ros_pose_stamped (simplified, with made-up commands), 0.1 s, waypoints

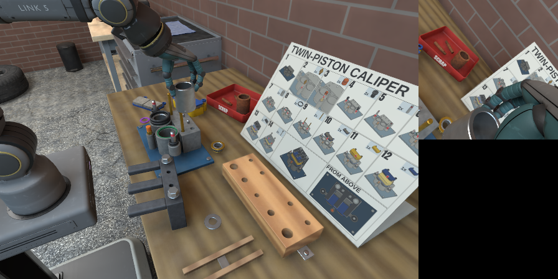R 460 -91 221, 1 0 -100, 99 15 1, 39, tips 13 13 105, 21 65 105, 4 65 105. Base. Camera 305 -563 457, 32 72 -62, 90 -43 -3
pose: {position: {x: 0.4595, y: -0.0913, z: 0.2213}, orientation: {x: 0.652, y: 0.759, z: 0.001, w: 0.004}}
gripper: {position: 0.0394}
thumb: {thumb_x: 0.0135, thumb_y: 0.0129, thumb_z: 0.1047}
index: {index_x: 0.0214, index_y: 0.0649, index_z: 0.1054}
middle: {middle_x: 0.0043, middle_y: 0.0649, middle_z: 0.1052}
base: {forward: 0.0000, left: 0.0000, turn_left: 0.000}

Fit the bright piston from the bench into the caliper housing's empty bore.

pose: {position: {x: 0.4254, y: -0.0459, z: 0.2052}, orientation: {x: 0.594, y: 0.805, z: 0.004, w: 0.002}}
gripper: {position: 0.0245}
thumb: {thumb_x: 0.0185, thumb_y: 0.0581, thumb_z: 0.0845}
index: {index_x: 0.0177, index_y: 0.0395, index_z: 0.0982}
middle: {middle_x: 0.0044, middle_y: 0.0412, middle_z: 0.0962}
base: {forward: -0.0004, left: 0.0000, turn_left: 0.000}
